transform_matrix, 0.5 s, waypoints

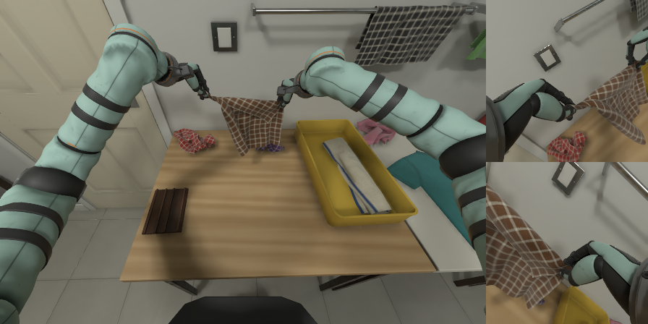R 652 -121 262, 20 15 -97, 98 7 21, 0, tips 13 39 102, 18 48 106, 4 44 104. L 616 106 317, 19 -35 -92, -96 12 -24, 0, tips 15 -40 103, 19 -45 106, 4 -33 103. Base. Head 0 40. Camera 150 0 557, 67 0 -74, 0 -100 0
right matrix: -0.102 0.975 0.196 0.652 0.986 0.072 0.152 -0.121 0.135 0.208 -0.969 0.262; gripper: 0.000; thumb: 0.013 0.039 0.102; index: 0.018 0.048 0.106; middle: 0.004 0.044 0.104
left matrix: -0.197 -0.962 0.189 0.616 -0.930 0.122 -0.346 0.106 0.309 -0.244 -0.919 0.317; gripper: 0.000; thumb: 0.015 -0.040 0.103; index: 0.019 -0.045 0.106; middle: 0.004 -0.033 0.103
base: 0.000 0.000 0.000
head: -0.001 0.701

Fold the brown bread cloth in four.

right matrix: -0.106 0.975 0.195 0.632 0.985 0.076 0.155 -0.121 0.137 0.208 -0.969 0.212; thumb: 0.017 0.063 0.087; index: 0.016 0.024 0.094; middle: 0.004 0.035 0.099
left matrix: -0.201 -0.962 0.186 0.606 -0.929 0.127 -0.347 0.096 0.310 -0.243 -0.919 0.267; thumb: 0.017 -0.068 0.085; index: 0.015 -0.018 0.092; middle: 0.005 -0.027 0.097
head: -0.001 0.709
